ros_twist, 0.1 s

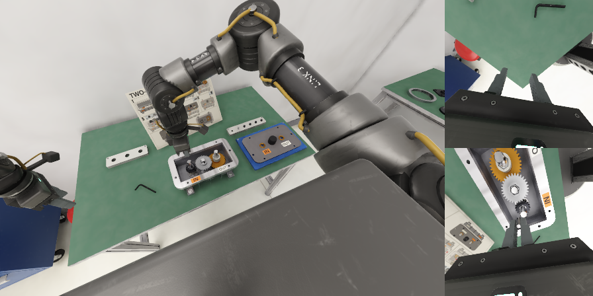R 469 -19 174, 0 -1 -100, -99 14 -1, 9. L 429 381 191, 0 -1 -100, -85 -53 0, 48. Base. Camera 116 -27 669, 53 -22 -82, -38 -92 0

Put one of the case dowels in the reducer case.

right_twist: {linear: {x: -0.097, y: 0.178, z: -0.002}, angular: {x: 0.00, y: 0.00, z: 0.00}}
right_gripper: {position: 0.000}
left_twist: {linear: {x: 0.000, y: 0.000, z: 0.000}, angular: {x: 0.00, y: 0.00, z: 0.00}}
left_gripper: {position: 0.048}
cmd_vel: {linear: {x: 0.000, y: 0.000}, angular: {z: 0.00}}
